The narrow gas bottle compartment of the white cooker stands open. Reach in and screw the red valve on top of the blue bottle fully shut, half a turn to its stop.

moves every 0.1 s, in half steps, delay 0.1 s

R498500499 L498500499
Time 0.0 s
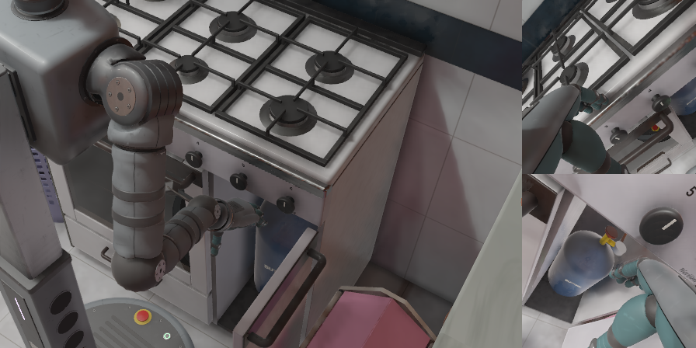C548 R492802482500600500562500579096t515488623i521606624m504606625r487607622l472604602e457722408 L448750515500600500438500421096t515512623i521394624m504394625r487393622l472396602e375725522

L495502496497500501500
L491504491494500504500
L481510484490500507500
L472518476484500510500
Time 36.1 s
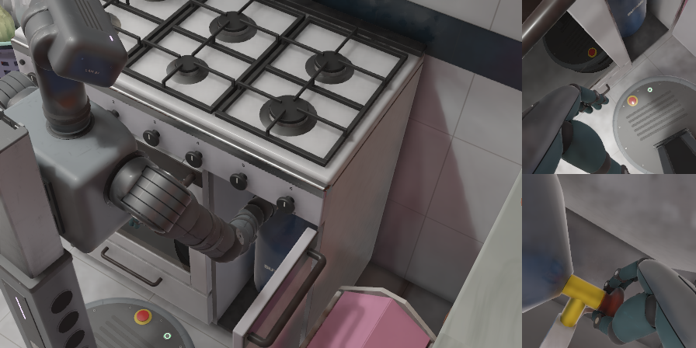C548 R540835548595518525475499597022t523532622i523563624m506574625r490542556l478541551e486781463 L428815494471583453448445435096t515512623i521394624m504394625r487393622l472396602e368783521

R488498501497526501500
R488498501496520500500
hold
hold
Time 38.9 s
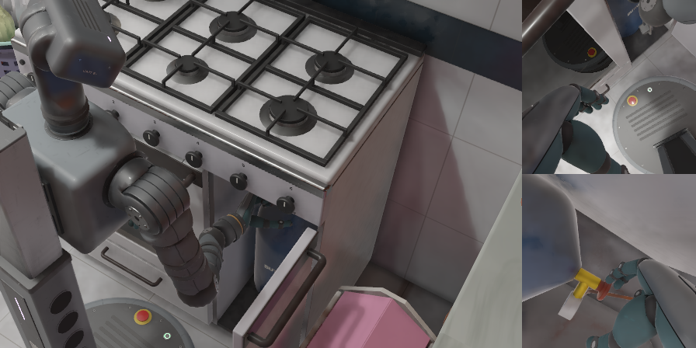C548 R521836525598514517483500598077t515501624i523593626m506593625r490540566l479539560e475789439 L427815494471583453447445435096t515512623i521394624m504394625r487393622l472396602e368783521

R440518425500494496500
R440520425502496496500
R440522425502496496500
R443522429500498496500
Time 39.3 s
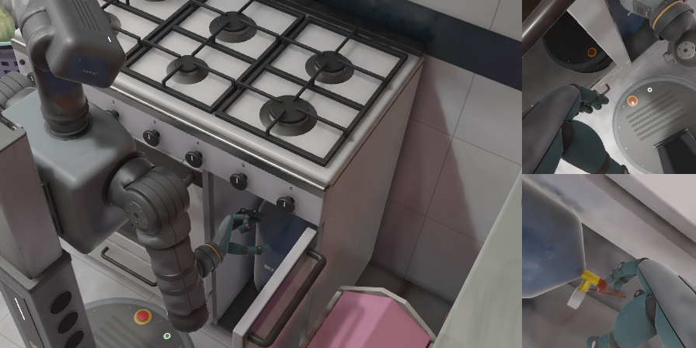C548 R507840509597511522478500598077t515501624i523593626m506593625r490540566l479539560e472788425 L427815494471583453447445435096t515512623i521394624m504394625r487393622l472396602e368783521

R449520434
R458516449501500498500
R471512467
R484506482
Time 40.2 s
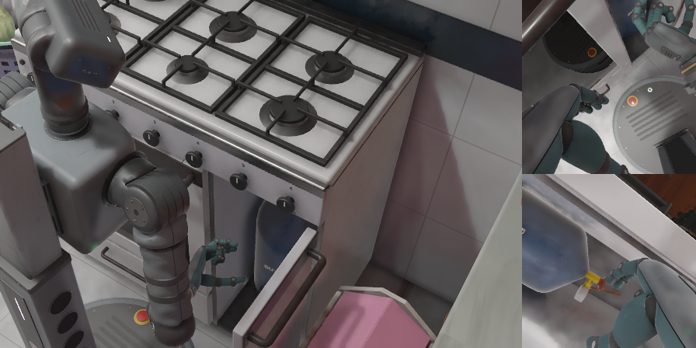C548 R494845492597509523477500597077t515501624i523593626m506593625r490540566l479539560e467786418 L427815494471583453447445435096t515512623i521394624m504394625r487393622l472396602e368783521

hold
hold
hold
hold
hold
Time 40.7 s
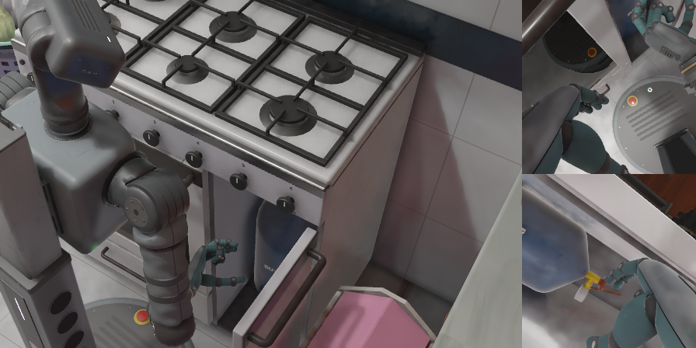C548 R494845492597509523477500597077t515501624i523593626m506593625r490540566l479539560e467786418 L427815494471583453447445435096t515512623i521394624m504394625r487393622l472396602e368783521

hold
hold
hold
hold
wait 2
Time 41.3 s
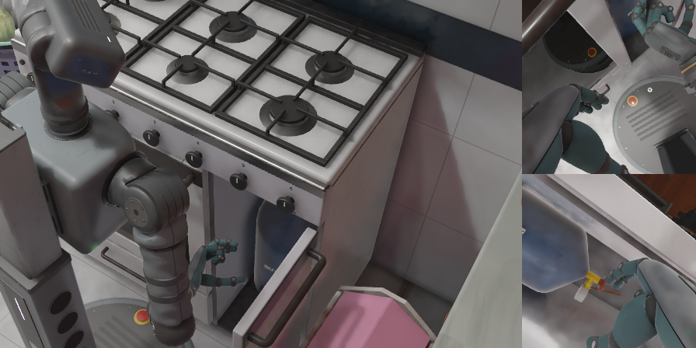C548 R494845492597509523477500597077t515501624i523593626m506593625r490540566l479539560e467786419 L427815494471583453447445435096t515512623i521394624m504394625r487393622l472396602e368783521

hold
hold
hold
hold
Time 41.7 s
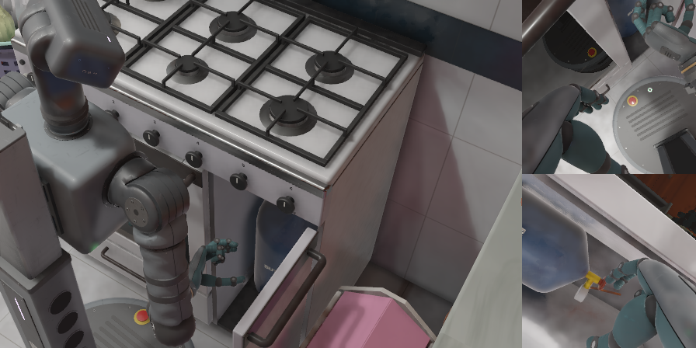C548 R494845492597509523477500597077t515501624i523593626m506593625r490540566l479539560e467786419 L427815494471583453447445435096t515512623i521394624m504394625r487393622l472396602e368783521

done
